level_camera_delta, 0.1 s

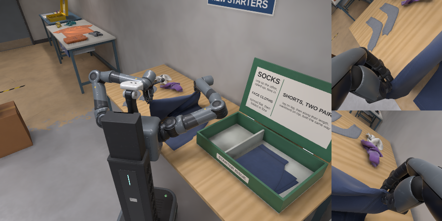R 193 921 1600, -7 97 23, -25 -24 94, 0, tips 15 43 121, 25 59 125, 6 59 125, -13 53 121. L -152 830 1363, 7 99 -15, 38 -16 -91, 0, tips 17 -46 120, 25 -59 124, 6 -58 124, -13 -52 121. Base. Camera 1076, -3 56 83, 100 6 0

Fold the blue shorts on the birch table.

R511501483500501500500t507532481i498475489m500487494r500500500 L518501473499500500500t506470482i498523489m500512495r500500500 B500500500
